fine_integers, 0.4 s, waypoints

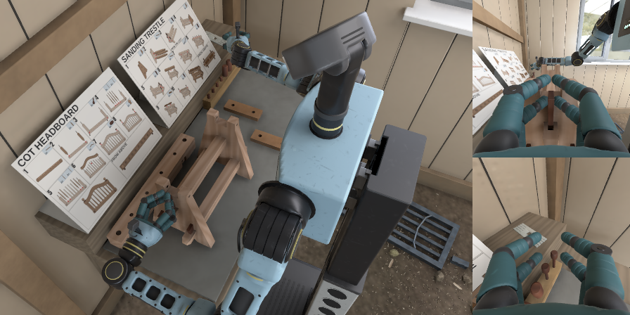R 566 -657 193, 47 -80 -36, -86 -51 0, 28, tips 19 -22 131, 19 22 131, -19 22 131, -19 -23 131. L 400 145 270, -3 -99 16, -100 3 1, 0, tips 19 8 131, 19 -8 131, -19 -11 128, -19 10 128. Base. Camera -14 578 1201, 26 -55 -80, -91 -42 0
56617,-65725,19333,19212,-10971,13143,2777,1854,-2179,13077,1857,2218,13062,-1857,2248,13110,-1857,-2254,13096,40020,14526,26973,10730,-11024,12480,39,1860,828,13109,1857,-831,13094,-1857,-1059,12783,-1857,1017,12798,0,0,0

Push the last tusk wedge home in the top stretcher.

56615,-65877,18980,19269,-11133,13036,2780,1853,-2181,13074,1857,2222,13056,-1857,2264,13106,-1857,-2321,13093,39978,14605,27050,10691,-11156,12534,48,1860,822,13110,1857,-822,13097,-1857,449,12008,-1857,-491,12017,4,21,1
